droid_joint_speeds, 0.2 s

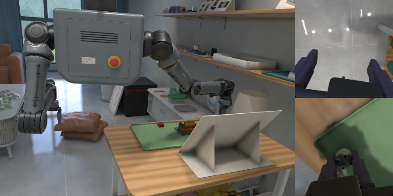R joints 29 35 46 47 13 -90 32, 379 -763 50, 0 0 -100, -98 17 0, 31. L joints -30 0 6 132 16 -102 -21, 250 302 35, 0 0 -100, 0 -100 0, 94. Torso joints 426. Base. Camera -943 -84 591, 94 -12 -31, -10 -99 8

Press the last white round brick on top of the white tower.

[-0.62, -0.43, 0.13, 1.35, 0.21, -0.70, -0.10, 1.00, 0.00, 0.00, 0.00, 0.00, 0.00, 0.00, 0.00, 0.00, 0.000, 0.000, 0.000, 0.00]
